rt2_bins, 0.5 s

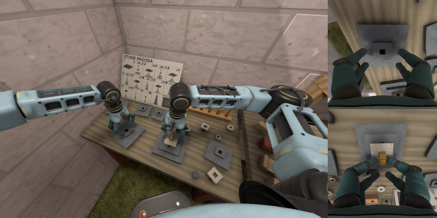R 382 -125 804, 2 3 -100, 58 81 3, 22, tips 19 -19 131, 19 19 131, -19 14 130, -19 -14 130. L 489 105 777, 0 0 -100, 67 -75 0, 66, tips 19 41 131, 19 -41 132, -19 -41 132, -19 41 131. Base. Camera 131 -19 1253, 66 -16 -73, -23 -97 0

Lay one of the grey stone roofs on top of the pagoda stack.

0 130 124 145 128 128 128 145 128 115 128 128 140 128 128 143 129 128 114 129 129 128 107 128 128 128 104 128 128 128 128 128 128 128 128 128 128 128 128 128 128 128
